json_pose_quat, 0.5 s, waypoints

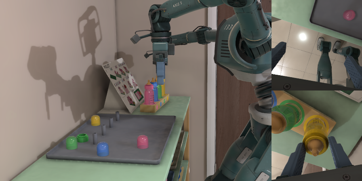R 420 -676 156, 0 0 -100, 50 -86 0, 44. L 367 273 293, 0 0 -100, 0 -100 0, 110. Base. Camera 309 1414 468, 12 -97 -19, -99 -12 -3
{"right": {"position": [0.420, -0.676, 0.156], "rotation": [0.000, 0.965, 0.260, 0.002], "gripper": 0.044}, "left": {"position": [0.367, 0.273, 0.293], "rotation": [0.000, -1.000, -0.001, 0.000], "gripper": 0.110}, "base": [0.000, 0.000, 0.000]}

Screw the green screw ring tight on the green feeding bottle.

{"right": {"position": [0.424, -0.670, 0.195], "rotation": [-0.001, 0.946, 0.324, 0.001], "gripper": 0.045}}
